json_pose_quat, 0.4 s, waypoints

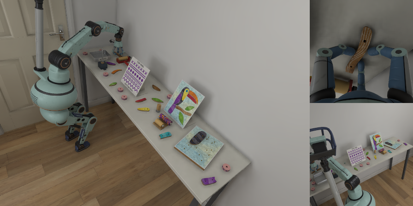R 625 120 3, 0 0 -100, 99 -17 0, 35, tips 0 -26 133, 22 13 133, -23 12 133. Base. Camera -633 -1353 981, 63 45 -63, 67 -73 15
{"arm": {"position": [0.625, 0.120, 0.003], "rotation": [0.001, -0.765, -0.644, 0.002], "gripper": 0.035, "thumb": [0.000, -0.026, 0.133], "index": [0.022, 0.013, 0.133], "middle": [-0.023, 0.012, 0.133]}, "base": [0.000, 0.000, 0.000]}

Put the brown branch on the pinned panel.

{"arm": {"position": [0.625, 0.120, -0.003], "thumb": [0.000, -0.025, 0.133]}}
